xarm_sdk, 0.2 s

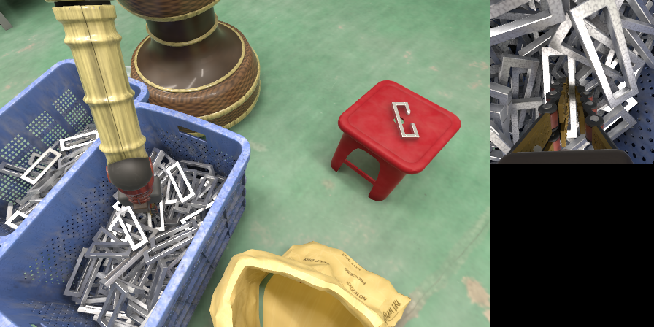R 399 -494 163, -25 -9 -96, -54 -81 22, 9. Camera 835 -486 880, -40 34 -85, 71 70 -6
arm.set_servo_cartesian([399.2, -494.1, 162.7, 167.2, 8.8, -35.6])
arm.set_gripper_position(59)

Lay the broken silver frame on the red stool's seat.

arm.set_servo_cartesian([397.1, -492.4, 163.9, 167.2, 8.9, -35.6])
arm.set_gripper_position(1)
